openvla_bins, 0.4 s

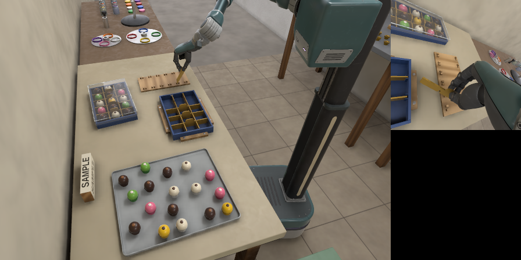R -61 -280 1182, -9 72 69, -95 -27 15, 0, tips 15 40 124, 24 53 126, 6 53 125, -10 42 56, -22 42 51. Base. Camera 1559, 0 -73 -68

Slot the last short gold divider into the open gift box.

127 150 105 127 169 167 0 128 128 128 128 128 128 128 128 128 128 128 128 128 128 128 128 128 128
